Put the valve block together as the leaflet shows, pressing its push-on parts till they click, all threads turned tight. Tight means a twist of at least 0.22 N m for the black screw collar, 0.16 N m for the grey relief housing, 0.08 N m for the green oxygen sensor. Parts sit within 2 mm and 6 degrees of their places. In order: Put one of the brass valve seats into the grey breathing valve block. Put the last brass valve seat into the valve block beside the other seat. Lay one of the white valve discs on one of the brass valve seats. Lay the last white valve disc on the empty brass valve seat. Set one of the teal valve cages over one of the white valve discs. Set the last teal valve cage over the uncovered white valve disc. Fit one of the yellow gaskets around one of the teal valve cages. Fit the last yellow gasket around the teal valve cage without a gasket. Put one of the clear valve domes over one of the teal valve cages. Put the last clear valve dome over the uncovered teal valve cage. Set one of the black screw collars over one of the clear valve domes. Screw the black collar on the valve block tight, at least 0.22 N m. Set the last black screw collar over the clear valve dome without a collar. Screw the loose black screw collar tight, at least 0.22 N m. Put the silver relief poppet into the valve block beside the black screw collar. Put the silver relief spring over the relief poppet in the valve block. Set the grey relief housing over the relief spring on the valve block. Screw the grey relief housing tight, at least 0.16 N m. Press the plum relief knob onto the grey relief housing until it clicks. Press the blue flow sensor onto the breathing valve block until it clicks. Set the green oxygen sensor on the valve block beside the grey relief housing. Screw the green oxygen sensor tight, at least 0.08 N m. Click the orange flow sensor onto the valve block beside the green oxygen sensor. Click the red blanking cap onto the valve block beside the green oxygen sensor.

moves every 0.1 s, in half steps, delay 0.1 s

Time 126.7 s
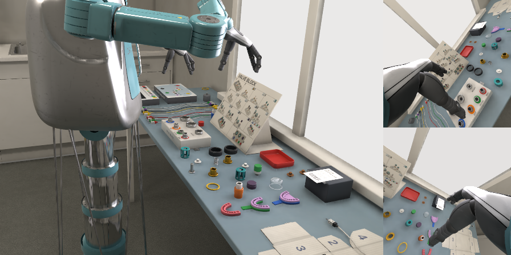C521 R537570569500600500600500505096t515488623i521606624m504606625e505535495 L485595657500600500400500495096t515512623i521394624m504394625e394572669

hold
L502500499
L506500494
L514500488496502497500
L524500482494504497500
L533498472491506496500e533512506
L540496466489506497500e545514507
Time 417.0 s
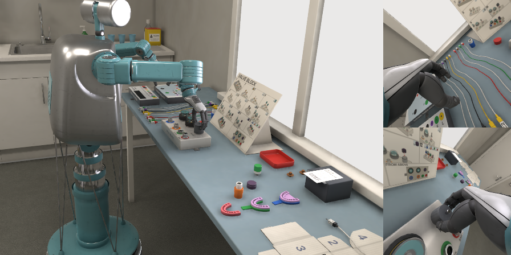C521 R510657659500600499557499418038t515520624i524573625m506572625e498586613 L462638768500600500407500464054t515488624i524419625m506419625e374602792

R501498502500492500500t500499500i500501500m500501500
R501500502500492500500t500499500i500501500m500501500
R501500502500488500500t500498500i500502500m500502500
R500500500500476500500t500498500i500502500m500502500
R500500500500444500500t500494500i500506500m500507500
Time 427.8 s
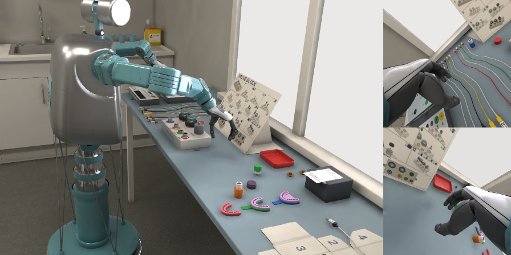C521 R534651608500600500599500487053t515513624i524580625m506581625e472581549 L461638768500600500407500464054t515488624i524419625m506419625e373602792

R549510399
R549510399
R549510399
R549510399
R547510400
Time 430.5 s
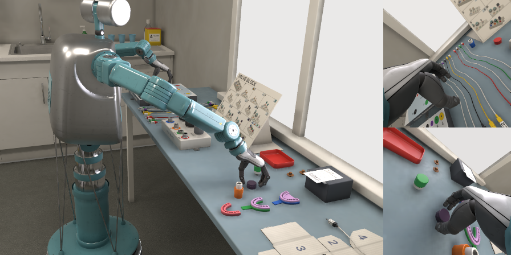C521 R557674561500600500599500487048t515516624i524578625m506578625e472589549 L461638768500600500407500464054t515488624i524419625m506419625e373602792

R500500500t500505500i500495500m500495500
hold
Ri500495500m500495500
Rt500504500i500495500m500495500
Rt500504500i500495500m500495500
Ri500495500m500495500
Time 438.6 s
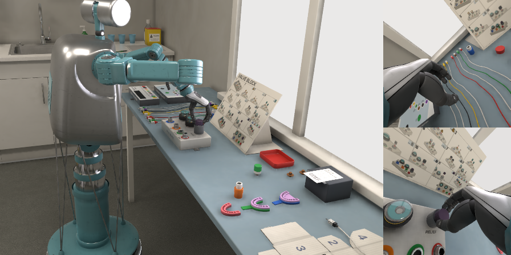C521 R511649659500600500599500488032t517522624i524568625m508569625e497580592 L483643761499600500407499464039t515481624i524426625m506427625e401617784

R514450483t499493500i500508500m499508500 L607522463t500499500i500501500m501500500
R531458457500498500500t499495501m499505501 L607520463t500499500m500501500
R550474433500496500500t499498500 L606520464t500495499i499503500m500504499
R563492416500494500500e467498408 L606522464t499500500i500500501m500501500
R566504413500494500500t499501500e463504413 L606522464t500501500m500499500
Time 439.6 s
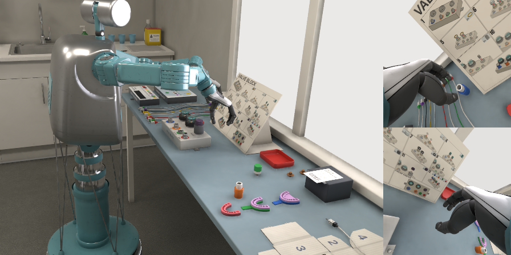C521 R536641626499600500600501495045t515517624i524576625m507577625e482579559 L532655744499600500407499464036t515479624i524428625m506428625e440615753

R566510413500494500500e472510466
R566510413499494498500e475506473
R566510413499494498500e482508480
R567510414499494498500e489506488
R567512414500494500500e495506496
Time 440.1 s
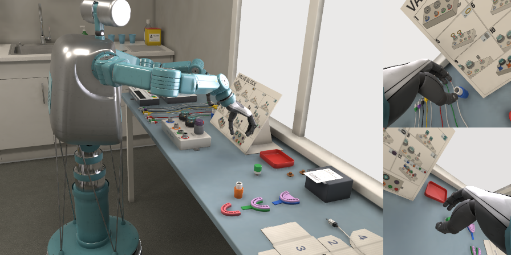C521 R553644603499600500600501500045t515517624i524576625m507577625e476581553 L533656744500600500407500464036t515479624i524428625m506428625e439616753

R561512420e501504502
R553514431499496498500
R536520454499496498500
R520524475
R508518489
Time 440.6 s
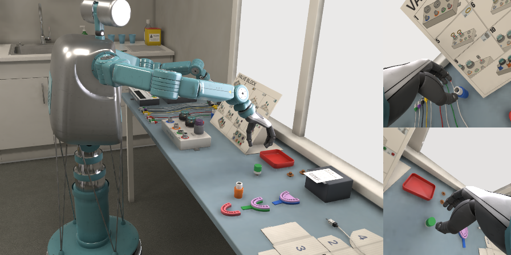C521 R566648586499600500600501504045t515517624i524576625m507577625e478583555 L533656744500600500407500464036t515479624i524428625m506428625e439615753

hold
hold
hold
hold
L503518501
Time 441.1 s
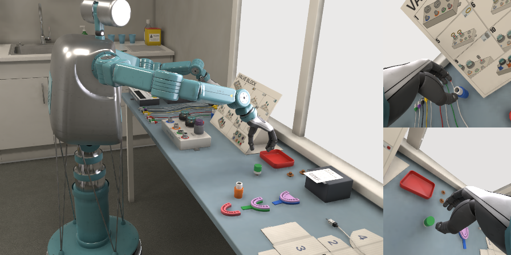C521 R566650585500600500600500504045t515517624i524576625m507577625e478583555 L533656744500600500407500464036t515479624i524428625m506428625e439615753

L503536501
L503544501
L501540502
L500530500
L500522500
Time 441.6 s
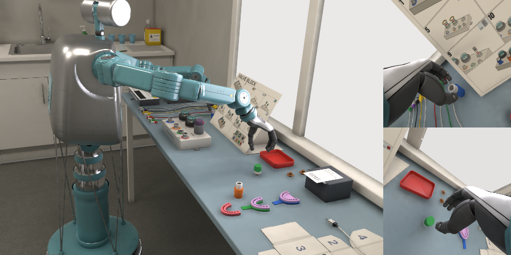C521 R566650585500600500600500504045t515517624i524576625m507577625e478583555 L533666744500600500407500464036t515479624i524428625m506428625e439619751

L500512500
hold
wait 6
Lt500495500i500505500m500505500
hold
Li500505500
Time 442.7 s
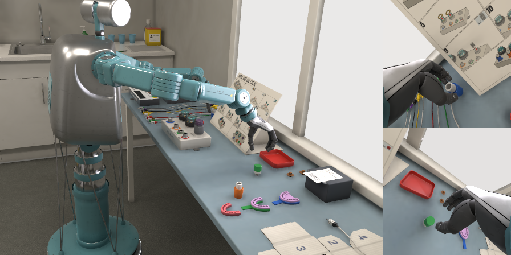C521 R566650585500600500600500504045t515517624i524576625m507577625e478583555 L533667744500600500407500464032t515477624i524430625m506430625e439619750

Lt500496500i500505500m500505500
Li500505500
Lt500497500i500505500m500505500
Lt500496500i500505500m500505500
Li500505500m500505500
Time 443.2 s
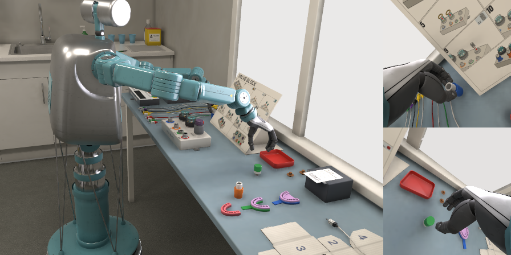C521 R566650585500600500600500504045t515517624i524576625m507577625e478583555 L533667744500600500407500464020t516472624i524438625m506437625e439619750

Lt499499500i500505500m500505500
Lt500495499i500503499m500502499
Lt501483495i498508497m500506497
Lt503471489i497512495m499511494
Lt504468487i497515494m499513493
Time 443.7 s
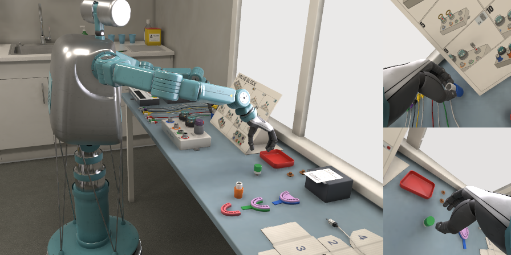C521 R566650585500600500600500504045t515517624i524576625m507577625e478583555 L533667744500600500407500464014t515469624i524441625m506440625e439619750

Li497516494m499514493
Lt503470487
Li497517493
hold
L501498502
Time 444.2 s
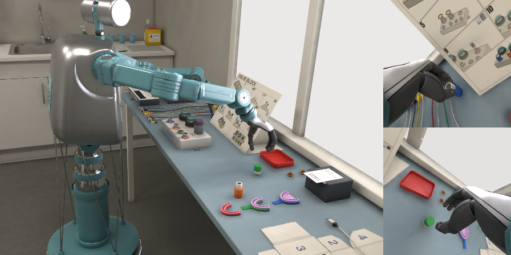C521 R566650585500600500600500504045t515517624i524576625m507577625e478583555 L533667744500600500407500464012t516468624i523440626m505440625e439619750

L501488502
L500472500
L500452500
L499436498e505472518
L496416497500502500500
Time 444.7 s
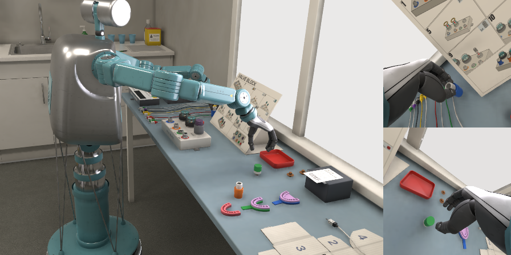C521 R566650585500600500600500504045t515517624i524576625m507577625e478583555 L534660744500600500407500464012t516468624i523440626m505441625e440616753

L489404492500504500500
L466410476500510500500
L442428462501514502500
L421460448501516502500
L411486440500516500500
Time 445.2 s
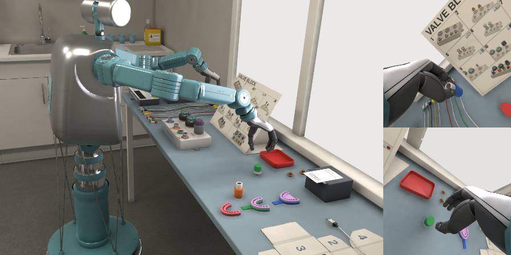C521 R566650585500600500600500504045t515517624i524576625m507577625e478583555 L525639738500600501404501472012t516468624i523440626m505441625e436613760

L406502435498516501500e461528529
L406506434499518503500
L404506435499518503500
L404508435499516503500
L406506435499516503500
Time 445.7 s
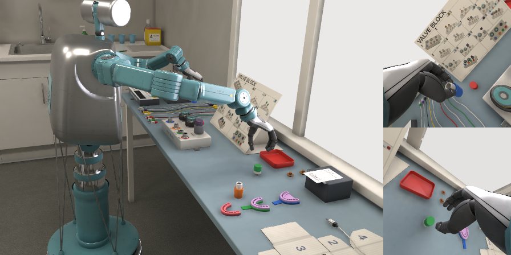C521 R566650585500600500600500504045t515517624i524576625m507577625e478583555 L501638722501600501401501486012t516468624i523440626m505441625e427620766

L406506435499516503500
L407506433498516501500t502471488
L412510430498516501500e496518489
L441516428499516503500
L472522429499514503500
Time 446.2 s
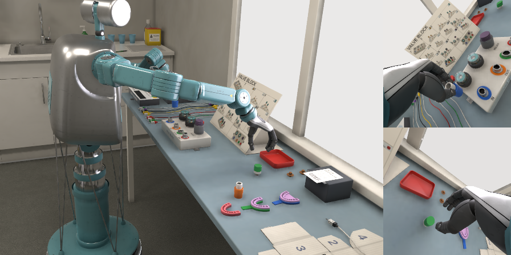C521 R566650585500600500600500504045t515517624i524576625m507577625e478583555 L477640705501600500400501500012t515468624i523440626m505441625e425625764

R502500499 L494530448499512503500
L503532473498508501500
L504522491500504500500
R500500500500498500500 L502510499500502500500
R500500500
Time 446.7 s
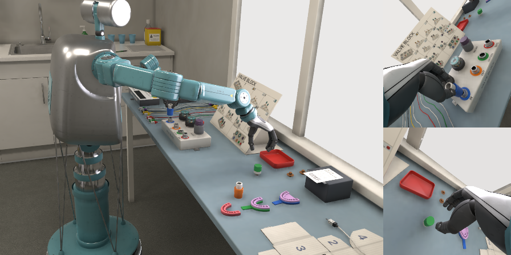C521 R566650585500600500600500504045t515517624i524576625m507577625e478583555 L476646696500600501400500508012t515468624i523440626m505440625e426628760

hold
hold
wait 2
L501502497
L502506495
L502508495
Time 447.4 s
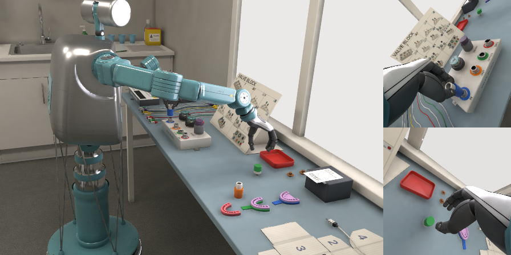C521 R566650585500600500600500505045t515517624i524576625m507577625e478583555 L476647696500600500400500508012t515468624i523440626m505440625e426629759

L499510498
L499514498
L500518500
L500520500
L500520500
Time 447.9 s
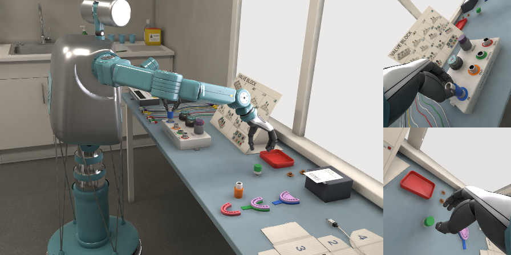C521 R566650585500600500600500505045t515517624i524576625m507577625e478583555 L476650695500600500400500508012t515468624i523440626m505440625e424630759

L500518500
L500518500
L500518500
L498520501
L498526501
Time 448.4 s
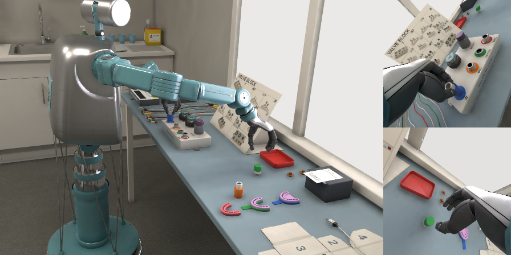C521 R566649585500600500600500505045t515517624i524576625m507577625e478583555 L476654695501600500400501508012t515468624i523441625m505441624e422632760

L498530501t504470487i498516494
L499532498
hold
hold
L497520499
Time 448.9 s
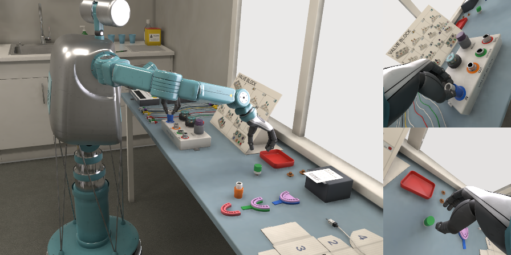C521 R566650585500600500600500505045t515517624i524576625m507577625e478583555 L477654696502600500400502508013t514470624i523442625m505442624e422632760

L497510499
L499500498
L499492498
L499492498
hold
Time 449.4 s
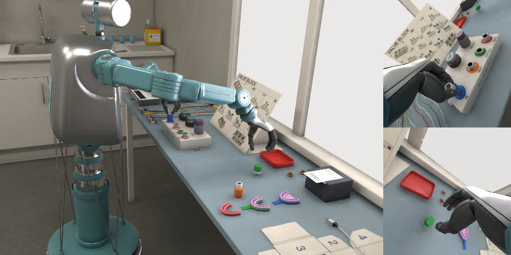C521 R567650585500600500600500505045t515517624i524576625m507577625e478584555 L476653696500600500400500508012t515469624i524441625m505441625e423632760

hold
L501492497t502484495i499508497m500508497
Lt500501500i500501500m500501500
L501490497i500499500m500499500
L499490498t500501500i499498500m500498500
L499484498t500501499i500497499m500498499
L499474503t500502500i500497500m500498499
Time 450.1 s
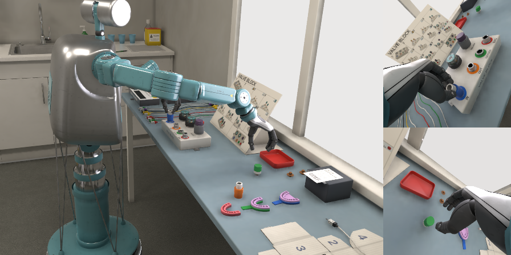C521 R566650585500600500600500505045t515517624i524576625m507577625e478583555 L476652695500600500400500508017t515471624i524440626m505438626e424631759

L499458510500498500500t500508500i500491500m500492499
L497448523500496500500t500507500i500490500m501491500e514472513
L488452552500490500500t500504500e493472536
L483466585500484500500
L479482606500482500500
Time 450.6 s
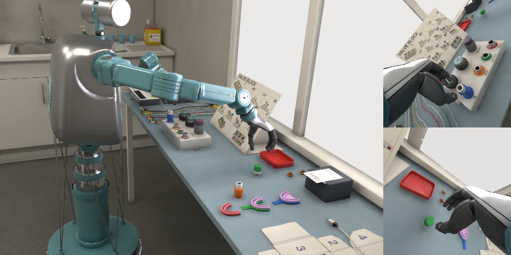C521 R566650585500600500600500505045t515517624i524576625m507577625e478583555 L475641703501600500400501503034t515478624i524429625m506429625e423625766

L478494611501480502500
L478498611501480502500
L478500608500480500500
L479500610500480500500
L478498611501480502500
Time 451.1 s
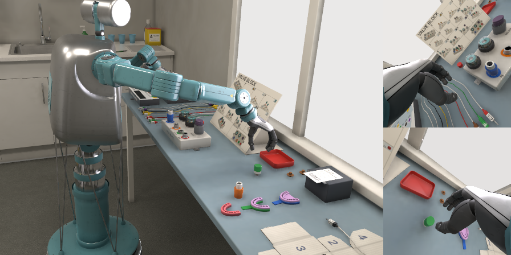C521 R566650585500600500600500505045t515517624i524576625m507577625e478583555 L469639732500600499401500486034t515478624i524428625m506429625e401620782

L478498611501480502500e408452545
L478498608502482499500
L480498603502482499500
L483500592500484500500
L487500571500488500500
